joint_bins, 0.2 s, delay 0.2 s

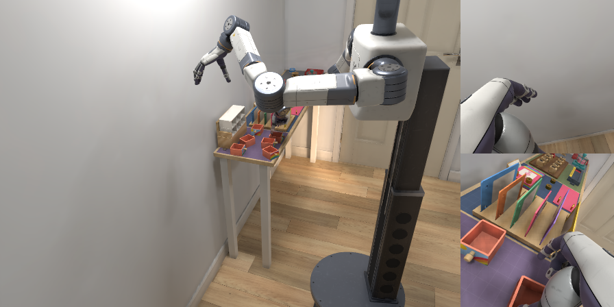R joints 5 51 -34 88 10 -81 138, 429 -509 66, 25 -5 -97, -21 -98 0, 49, tips 15 3 125, 15 91 125, 6 43 75, -10 40 66, -21 39 60. L joints 85 4 -62 76 43 -98 58, 642 -46 522, 0 0 -100, -100 0 0, 96, tips 15 12 123, 21 -106 124, 4 -106 125, -13 -107 122, -28 -104 102. Torso joints 921. Camera 353 1278 1020, 16 -84 -53, -99 -14 -7

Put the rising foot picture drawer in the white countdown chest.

121 133 124 141 128 123 139 132 128 128 128 128 128 128 128 128 128 128 128 128 128 128 128 128 128 128 129 128 128 128 255 128 128 128 128 128 128 128 128 128 128 128 128 128 128 128 128
